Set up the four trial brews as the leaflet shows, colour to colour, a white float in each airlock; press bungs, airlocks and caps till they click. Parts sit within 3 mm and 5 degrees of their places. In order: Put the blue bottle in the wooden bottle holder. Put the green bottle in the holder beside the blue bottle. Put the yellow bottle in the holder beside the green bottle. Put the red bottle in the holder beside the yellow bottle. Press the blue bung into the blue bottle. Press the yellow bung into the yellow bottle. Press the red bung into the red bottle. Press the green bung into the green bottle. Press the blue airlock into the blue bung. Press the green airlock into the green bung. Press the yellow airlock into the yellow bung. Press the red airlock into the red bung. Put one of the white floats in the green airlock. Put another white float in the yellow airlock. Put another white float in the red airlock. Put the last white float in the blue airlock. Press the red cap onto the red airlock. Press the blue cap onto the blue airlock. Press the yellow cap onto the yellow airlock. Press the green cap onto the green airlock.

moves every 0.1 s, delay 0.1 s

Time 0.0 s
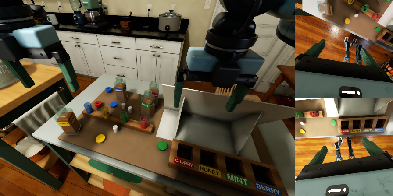C541 R533547302499600501599501487110e603505271 L444540311500600500599500488110e385486259 E507541

hold
R500496500e500508505 L500496499e502494497
R499487499501500500500e498518512 L500487499501500500500e504481492
R500478499e495517514 L500478499e506470489
R500475499501500500500e493510510 L500475499e507467490
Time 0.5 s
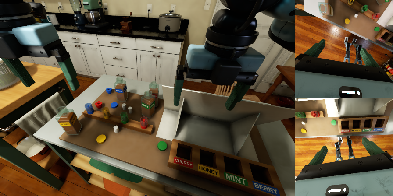C541 R533546303499600502599501487110e603512275 L444539312500600501599500488110e386486259 E507541

R500480500e492507507 L500479500e507471494
R500488501e492508505 L500487501e505477497
R500498502499500500500e493513505 L500498502499500500500e504488501
Re496512504 L500503502
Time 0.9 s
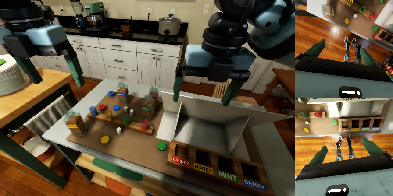C541 R534548309499600502599501487110e600526284 L445542317500600500599500488110e390483261 E507541

R500503501499500500500
R500498500
hold
hold
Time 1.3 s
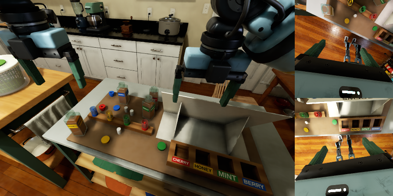C541 R534549309499600501599501487110e599529285 L445543317500600500599500488110e390483262 E507541

R504498504499504500500e503493497
R509497509498510500500e506486494
R518494516496519501500e513479488
R526492523494527502500e515473484
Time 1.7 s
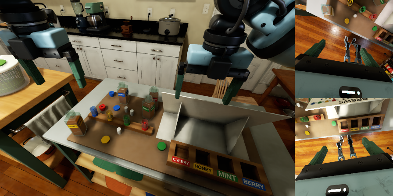C541 R536549312499600498597501477110e601526283 L445543317500600500599500488110e390483262 E507541

R533489530494533503500e513468482
R536488534493537504500e508468483 Le500499499
R536487535494538505500e503476488
R535487536496538506500e501489495
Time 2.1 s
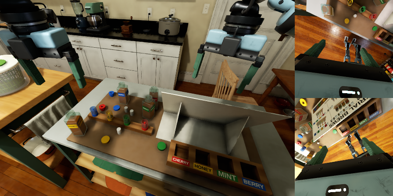C541 R551544325490599490573501432110e605513276 L445543317500600500599500488110e390483262 E507541

R533488534497536506500e500497499
R529490530497532506500
R521494522497523504500
R513497514498514502500
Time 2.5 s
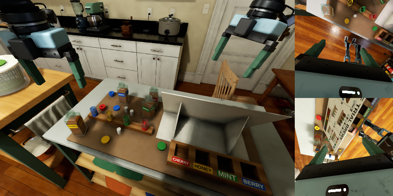C541 R564539339476597493530501405110e605511275 L445543318500600500599500488110e390483262 E507541

R506498507500507500500
hold
hold
hold
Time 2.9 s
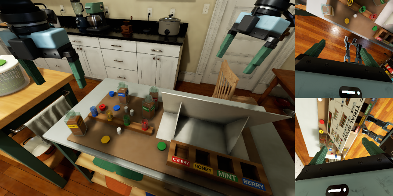C541 R567538342475597495521500402110e604511276 L445543318500600500599500488110e390483262 E507541

hold
B502497492
B506492477
B510485461
R504502502 B514480448
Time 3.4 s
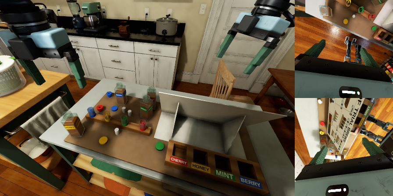C541 R567538342475597495521500402110e605511276 L445543318500600500599500488110e391483262 E507541

B516476438
B517475434
B517475434
B515478440
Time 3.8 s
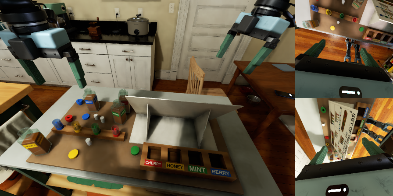C541 R567538342475597495521500402110e604511276 L445543317500600500599500488110e390483262 E507541

B512482451
B509487466
R497499498500500500500 B505493482
R497499499
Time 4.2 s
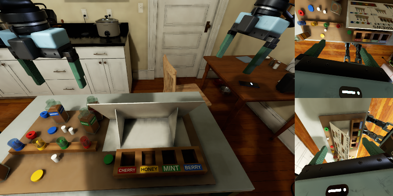C541 R567538342475597495521500402110e604511276 L445543317499600500599501488110e390482261 E507541

hold
hold
hold
hold
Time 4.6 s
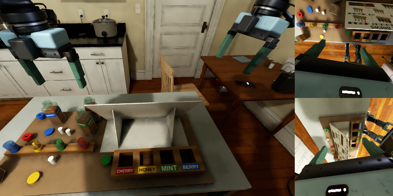C541 R567538342475597495521500402110e605511276 L445543318500600500599500488110e391483262 E507541

E502500
E514499
E529498
E535497
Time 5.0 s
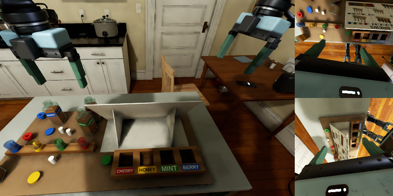C541 R568538341475597495520500402110e605511275 L446543318500600500599500486110e391483263 E508541

hold
hold
hold
hold
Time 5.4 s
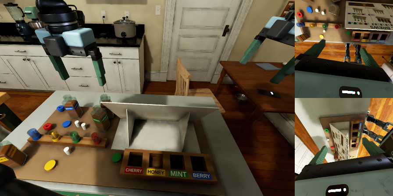C540 R581539332474597498508500400110e610511262 L457543324500600500597500475110e396483276 E515540

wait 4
L497499502
L492497505502498500500
L484494508504497499500
L477491511505496498500
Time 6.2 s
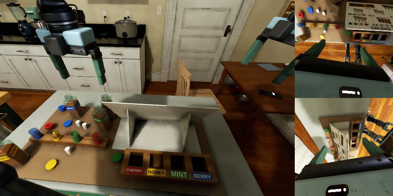C540 R582539332474597498508500400110e610511261 L456542325500600501597500475110e395483276 E515540

L469490514505494498500
L461489516507493498500
L455489517508492498500e475512482
L449490516508491498500e473515481
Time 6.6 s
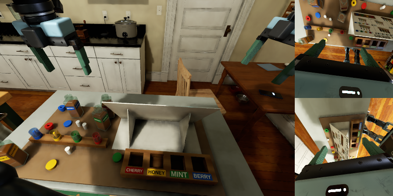C540 R582539332474597498508500400110e610511261 L443538331503599510599499483110e386487271 E515540

L444493515507491497500e471521481
L440498514507490497500
L437504512507489497500
L438510510506490497500
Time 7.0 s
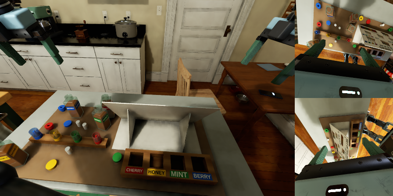C540 R582539332474597498508500400110e610511261 L418535338505598522600495498110e373496263 E515540

L441517509504491497500
L447525509503492496500
L454532510502493496500
L463538512501495497500e489545504
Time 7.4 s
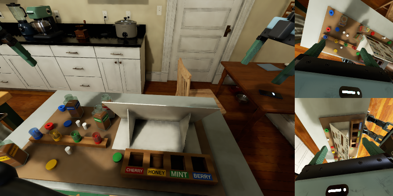C540 R582539332474597498508500400110e610511261 L392541342508595530599489511110e362516258 E515540

L474541513499496498500e494543507
L485543515499498498500
L495543518498500499500
L504539521498502500500e509548526
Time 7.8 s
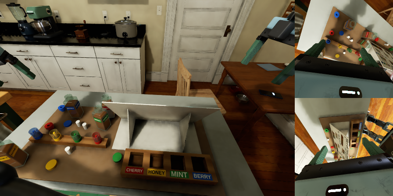C540 R582539332474597498508500400110e610511261 L380559347511595530597484517110e358535261 E515540

L513537523498504500500
L520530524499505502500
L525527523499505503500e519526529
L528519523500506503500e519518527
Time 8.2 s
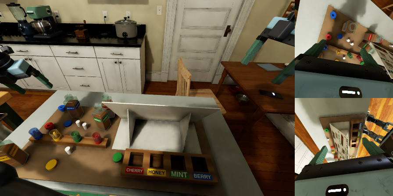C540 R582539332474597498508500400110e610511261 L384575357512596527598484512110e364553273 E515540

L529514521500506503500e520514526
L528511519500506504500e520512524
L526505517501506504500e518507521
L523503514500505503500
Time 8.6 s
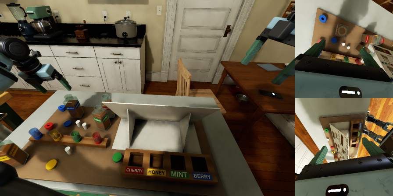C540 R582539332474597498508500400110e610511261 L396582366510596525599489504110e373560285 E515540

L518501511501504503500
L514501508501503502500
L509500505
L504500502500501501500
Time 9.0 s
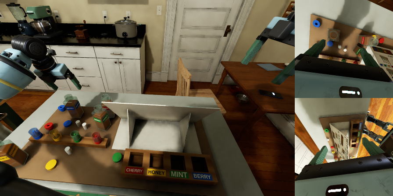C540 R582539332474597498508500400110e610511261 L404583371507597525600493497110e379562291 E515540

L501500501
hold
hold
hold
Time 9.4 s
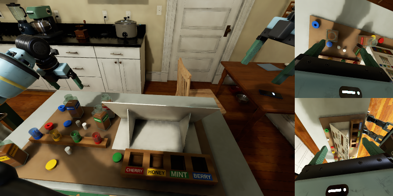C540 R582539332474597498508500400110e610511261 L405583372507597525600494496110e380562292 E515540

hold
hold
L499500499
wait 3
L499493500
L498489501499499500470
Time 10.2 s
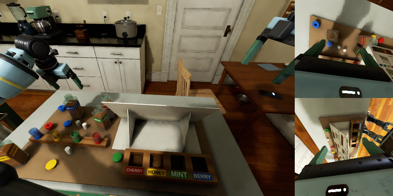C540 R582539332474597498508500400110e610511261 L405583372507597525600494496110e380562292 E515540

L493495505495499501500
L488507508490499503500
L484519511486498504500
L481527513484497505500
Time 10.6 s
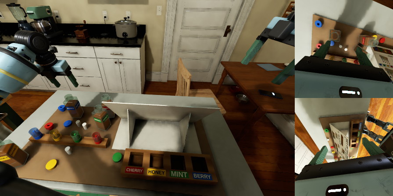C540 R582538332474597498508500400110e610511262 L402582373505598517600495498080e384559296 E515540

L485526510488498504500
L491520505494499502500
L495512501498500501500
L499504500
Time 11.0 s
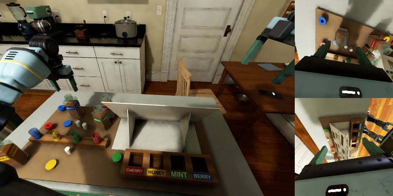C540 R582539332474597498508500400110e610511261 L395592377500600500600500502080e393557303 E515540

hold
hold
hold
hold
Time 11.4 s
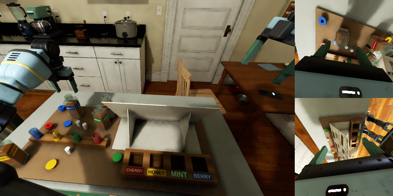C540 R582539332474597498508500400110e610511261 L395593377500600499600500501080e393558304 E515540

L496504499500498500500
L493510497500497500500
L494522498
L497533499
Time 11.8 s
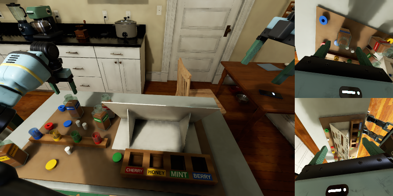C540 R582539332474597498508500400110e610511261 L393597377500600500600500504080e392559303 E515540

L499539500
L500536500
L501527500
L501518500500500500460
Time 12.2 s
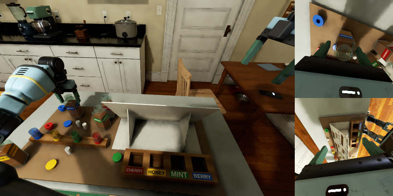C540 R582539332474597498508500400110e610511261 L393612376500600499600500504080e392565301 E515540

L500509500500500500460
L499504500500500500466
hold
hold
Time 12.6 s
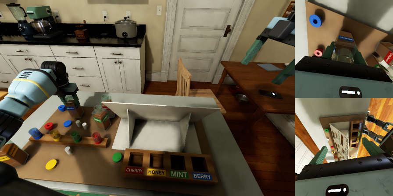C540 R582538332474597498508500400110e610511261 L393616377500600499600500504054e392567301 E515540

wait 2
L500493500
L500484499
L502467498
L504453494e491483499
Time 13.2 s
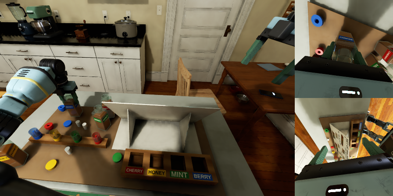C540 R582538332474597498508500400110e610511261 L393611376500600499600500504054e392566300 E515540

L509445486e486482495
L514445477e481480490
L522454466501500500500e473478483
L528466457500501500500e469476477
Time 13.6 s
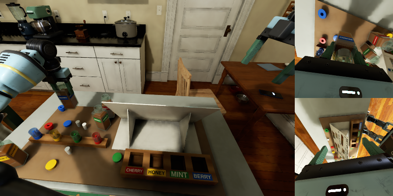C540 R582538332474597498508500400110e610511261 L398589369500600500600500504054e386559298 E515540

L531480450e471482475
L534490447499501499500e477491477
L539497449
L544500453499501499500
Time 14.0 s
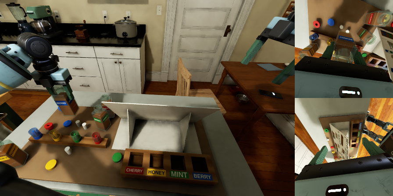C540 R582538332474597498508500400110e610511261 L412582348499600500600501502054e374551288 E515540

L549501459
L552503464500501500500e508500510
L555504468500502500500e514497517
L558504471e522496524
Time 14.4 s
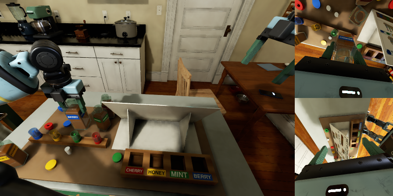C540 R582538332474597498508500400110e610511261 L433583331499600500600501501054e374552288 E515540

L560504475500501499500e529495529
L561505477500502499500e534491531
L561505480500502500500e540494532
L561505482e548492532
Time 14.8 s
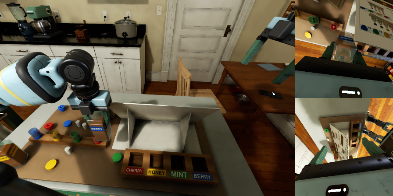C540 R582538332474597498508500400110e610511261 L459586320499600500600501499054e386550300 E515540

L562506483500501500500e553494530
L561506485e555499526
L562506487500502499500e558502521
L562506487e560503516
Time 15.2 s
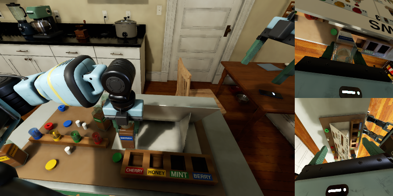C540 R582538332474597498508500400110e610511261 L486589314499600499600501497054e408548313 E515540

L562506488e561503511
L562507488500501500500e562502506
L562506488500502499500e561501501
L562506488e560501496
